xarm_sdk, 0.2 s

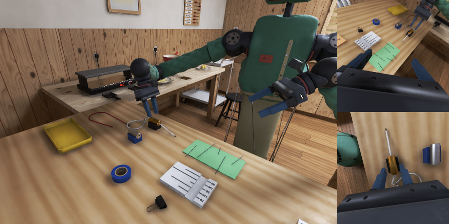R 687 -442 77, 5 33 -94, 99 -15 0, 37. L 682 -22 215, 31 -76 -57, -93 -37 0, 110. Camera 1294 -16 447, -78 -44 -44, -50 87 2
right.set_servo_cartesian([686.7, -441.8, 76.9, 179.9, -19.8, 81.3])
right.set_gripper_position(282)
left.set_servo_cartesian([682.4, -22.3, 215.2, 179.7, -55.5, -67.8])
left.set_gripper_position(850)

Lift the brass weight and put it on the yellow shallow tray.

right.set_servo_cartesian([688.1, -434.5, 56.8, 180.1, -20.0, 81.7])
left.set_servo_cartesian([682.5, -22.4, 215.1, 179.8, -55.6, -67.8])
